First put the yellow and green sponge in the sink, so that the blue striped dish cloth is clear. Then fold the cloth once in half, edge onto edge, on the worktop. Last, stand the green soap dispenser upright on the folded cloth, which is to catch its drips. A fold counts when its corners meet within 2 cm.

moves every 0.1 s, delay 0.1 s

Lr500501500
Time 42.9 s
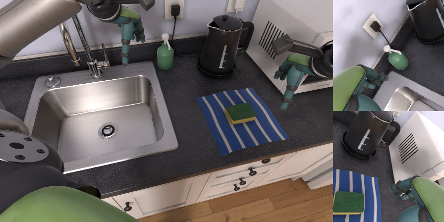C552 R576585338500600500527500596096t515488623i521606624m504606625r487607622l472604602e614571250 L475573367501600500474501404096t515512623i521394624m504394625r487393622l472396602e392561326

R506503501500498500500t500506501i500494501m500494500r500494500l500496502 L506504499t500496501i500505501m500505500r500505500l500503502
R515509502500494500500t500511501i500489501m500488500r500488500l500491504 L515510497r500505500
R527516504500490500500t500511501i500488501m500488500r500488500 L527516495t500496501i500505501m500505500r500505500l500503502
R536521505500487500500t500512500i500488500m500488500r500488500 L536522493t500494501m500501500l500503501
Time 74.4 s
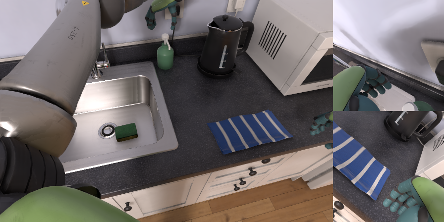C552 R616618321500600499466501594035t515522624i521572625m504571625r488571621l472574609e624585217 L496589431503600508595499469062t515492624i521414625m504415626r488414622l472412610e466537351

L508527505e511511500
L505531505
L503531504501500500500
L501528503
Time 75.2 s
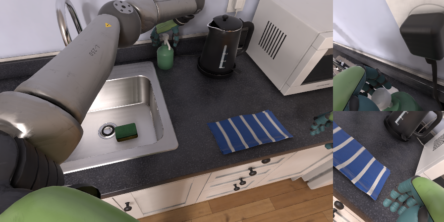C552 R616618321500600499466501594035t515522624i521572625m504571625r488571621l472574609e624585217 L499610434503599512595501469062t515492624i521414625m504415626r488414622l472412610e473549350

hold
hold
Lt500493500i500506500m500506499r500505500l500503500
Lt500488500i500512500m500511499r500511500l500509500
Lt500487500i500512500m500512500r500512500
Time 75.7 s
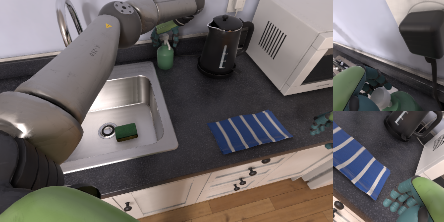C552 R616618321500600499466501594035t515522624i521572625m504571625r488571621l472574609e624585217 L499610434503599512595501469055t515488624i521418625m504418625r488417622l473415610e473549350

Lt500489500i500512500m500511500r500512500l500505498
Lt500491500i500511500m500511500r500512500l500506499
Lt500492500i500511500m500499500r500511500l500510500
Lt500494500i500501500m499500500r500505500l500511500
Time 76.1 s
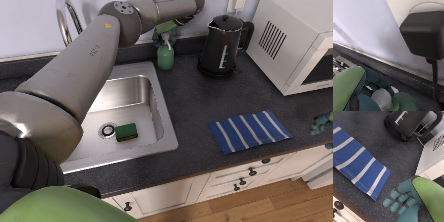C552 R616618321500600499466501594035t515522624i521572625m504571625r488571621l472574609e624585217 L499610434503599512595501469027t515475624i521433626m504431625r488433622l473425609e473549350

Lt501496499i499502499m500502499
Lt502487496i499508497m500506498
Lt502487495i499510497m500506498
L500500500t502485495i500511497m500506498
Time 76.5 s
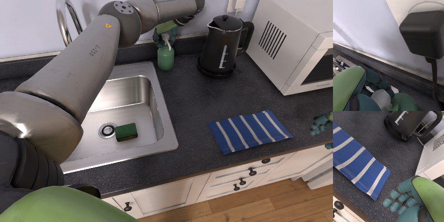C552 R616618321500600499466501594035t515522624i521572625m504571625r488571621l472574609e624585217 L499610434503599512595501469024t515471624i521434625m504431625r488436622l473434609e473549350

L500498501t502489497i500508498m500505499
L501494500t501495499i500504499r500502500l500503500
L502488498m501505500
R500500500 L502483497500499499500t500496499i500502499m501504499
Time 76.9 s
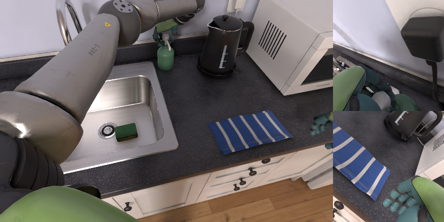C552 R616618321500600499466501594035t515522624i521572625m504571625r488571621l472574609e624585217 L499608434503599512595501469012t516464622i521440624m504434625r488437622l472436609e473548350

L502481497499499499500t500495499i500504500m500504500r500503500l500502500
L502484497t500493498i500506499m500504499l500502500
L501490498t501492498i500506499m500506498r500503500l500502500
L500494500t501489497i500506499m500507498r500503499l500503500
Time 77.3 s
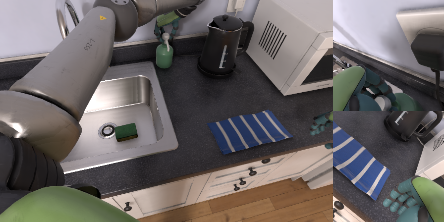C552 R616618321500600499466501594035t515522624i521572625m504571625r488571621l472574609e624585217 L500602432504599511595500469009t516464622i521442624m504436625r488440622l472438609e472545350

Lt501488496
Lt500487495i499506498m501508497r500503500l500502500
Lt500485495i499507498m501509497r500503500l500502500
L501498499t500485494
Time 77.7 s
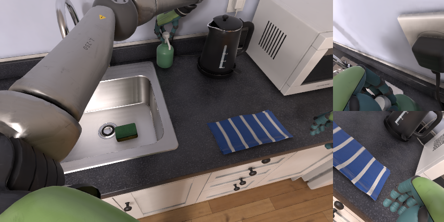C552 R616618321500600499466501594035t515522624i521572625m504571625r488571621l472574609e624585217 L500601433504599511595499469006t517462622i521444624m504437625r487441622l472441609e472544350

L504498494r500503499
L508498490500501500500t499489496i500504498r500504499l500502500
L511498485t498493498i500502499m500507498e495492500
L514498482500501500500t498497499i500500501m500506498e496491500
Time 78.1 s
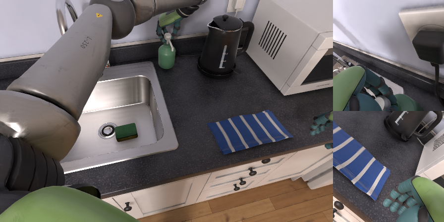C552 R616618321500600499466501594035t515522624i521572625m504571625r488571621l472574609e624585217 L503601430504599511595499469005t517462622i521445624m504438625r487443622l472443609e471544351

L517498479t497499500i500498501m501505499r501502500e497492500
L520498476500501500500t497500500m501504499e499494500
L523498472499502500500t497500500i500498500e500494499
L526497469499502500500t498500500m500503499e503494499
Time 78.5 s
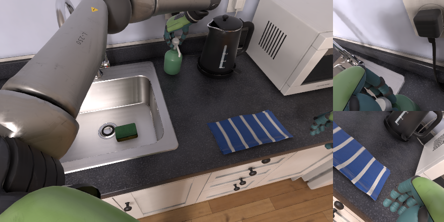C552 R616618321500600499466501594035t515522624i521572625m504571625r488571621l472574609e624585217 L511601420505599512594500467010t516466624i521443625m504439626r487443623l472444609e469540350

L527497468500502500500t498500500e506494498
L527497467500502500500m500502499e508495498
L527498467499502500500t499500500e510496497
L527498467499502501500e513497497
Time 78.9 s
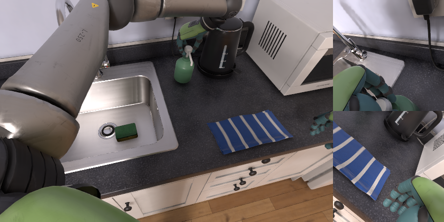C552 R616618321500600499466501594035t515522624i521572625m504571625r488571621l472574609e624585217 L523600406505599512593499464012t515468624i521442625m504439626r487444623l472444609e471538350

L528497467500502501500e514497496
L527497468500502500500e515497496
L527497467499502500500t500499500m500501499e517497495
L528497467499502500500e518498494
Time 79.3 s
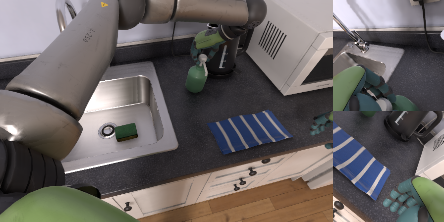C552 R616618321500600499466501594035t515522624i521572625m504571625r488571621l472574609e624585217 L535600392505599511592500461013t515468624i521442625m504439626r487444623l472444609e477537348

L527497468500502500500e519499493
L527498467500502500500i500499500e522494491
L527498468500502500500e524489488
L527497468499502500500e524492488
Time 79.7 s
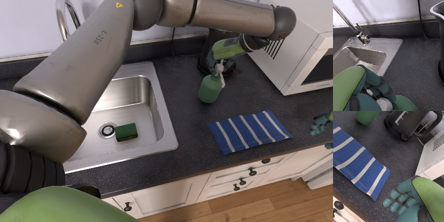C552 R616618321500600499466501594035t515522624i521572625m504571625r488571621l472574609e624585217 L547599378505599511591500459013t516469625i521442625m504439626r487444623l472444609e485536345

L527497468499502500500e524498488
L527497468500502500500e524500487
L527497467500502500500e524501486
L526497468499502500500e524502485
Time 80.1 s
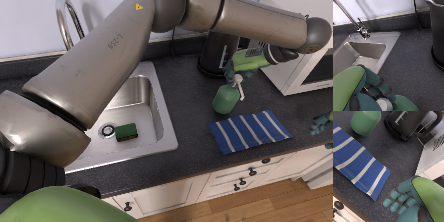C552 R616618321500600499466501594035t515522624i521572625m504571625r488571621l472574609e624585217 L559599364506599511590500456014t516469625i521441625m504439626r487444623l472444609e496534340

L525498471e523502485
L523499473500502500500e522502485
L519501477
L516504480
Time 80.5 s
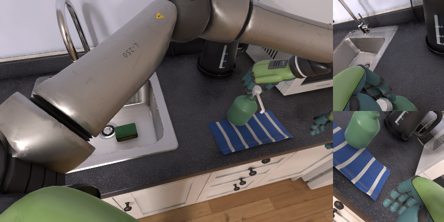C552 R616618321500600499466501594035t515522624i521572625m504571625r488571621l472574609e624585217 L570599351506599511588499453014t516469625i521441625m504439626r487444623l472444609e506535334

L511508486e511517494
L507511492e506522499
L503510497e503517500
L501506498e501511500
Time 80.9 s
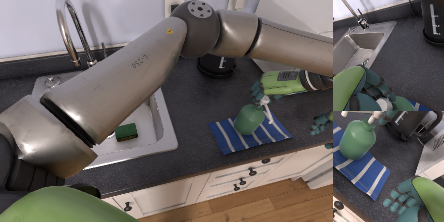C552 R616618321500600499466501594035t515522624i521572625m504571625r488571621l472574609e624585217 L574603346506599510589499454014t516469625i521441625m504439626r487444623l472444609e511541331

L499504499e500506501
Lr500502499e500502500
L500503500i500498501m500500499r500491500l500494500
Lr500490500
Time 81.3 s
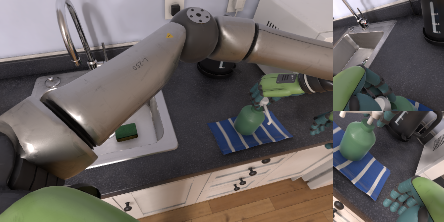C552 R616618321500600499466501594035t515522624i521572625m504571625r488571621l472574609e624585217 L574604346506599511589500454012t515468624i521441625m504439625r487445622l472444609e511544331

Lr500494499l500494500
Lm500501500r500500499
Lt500501500i500499500m500500501l500497500
Lt500506500i500493500m500494500r500495500l500493500
Lt500512500i500488500m500487500r500489500l500489500
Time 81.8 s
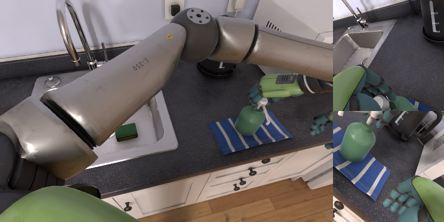C552 R616618321500600499466501594035t515522624i521572625m504571625r488571621l472574609e624585217 L574605346506599510589499453014t515468624i521439626m504438626r487438621l472437609e511545331

Lt500516500i500484500m500483499r500488500l500487500
Lt500514500i500486500m500486500r500487500l501489500
Lt500509500m500493500r500490500l501492500
Lr500494500l500494500
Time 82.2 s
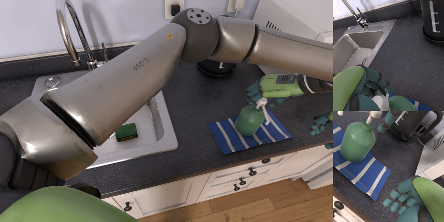C552 R616618321500600499466501594035t515522624i521572625m504571625r488571621l472574609e624585217 L574605346506599510589499453047t515483625i521423626m504421625r487424621l472422609e511545331

hold
hold
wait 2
L499491499
L499480498e498485500
